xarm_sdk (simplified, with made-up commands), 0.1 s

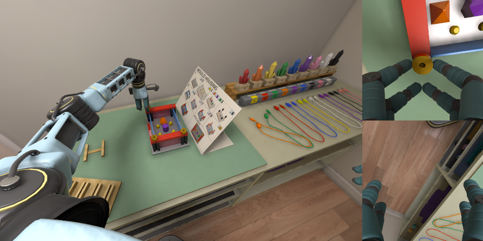R 431 -340 274, 0 0 -100, 24 97 0, 112, tips 19 -66 131, 19 66 131, -19 66 131, -19 -66 131. L 555 470 118, 0 0 -100, -82 -58 0, 26, tips 19 21 130, 19 -22 131, -19 -9 127, -19 7 126. Base. Head 27 45. Camera 126 36 603, 63 32 -71, 45 -89 0
right.set_servo_cartesian([431.4, -339.7, 273.8, 179.9, -0.2, 166.0])
right.set_gripper_position(850)
right.move_thumb(18.6, -65.9, 131.1)
right.move_index(18.6, 65.7, 131.2)
right.move_middle(-18.6, 65.7, 131.2)
right.move_ring(-18.6, -65.7, 131.2)
left.set_servo_cartesian([554.8, 470.5, 118.3, 180.0, 0.2, -54.8])
left.set_gripper_position(201)
left.move_thumb(18.9, 20.9, 130.4)
left.move_index(18.6, -21.8, 130.8)
left.move_middle(-18.6, -9.0, 126.8)
left.move_ring(-18.6, 7.2, 126.5)
base.move(0.0, 0.0, 0.0)
head.move(26.7, 45.0)

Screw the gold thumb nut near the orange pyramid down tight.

right.set_servo_cartesian([431.3, -339.1, 274.0, 179.9, -0.2, 166.0])
left.set_servo_cartesian([548.0, 462.4, 118.5, 180.4, 0.0, -19.8])
left.set_gripper_position(229)
left.move_thumb(19.0, 22.4, 130.3)
left.move_index(18.6, -23.2, 130.7)
left.move_middle(-18.6, -12.2, 126.8)
left.move_ring(-18.6, 10.5, 126.5)
base.move(0.2, -0.1, 0.0)
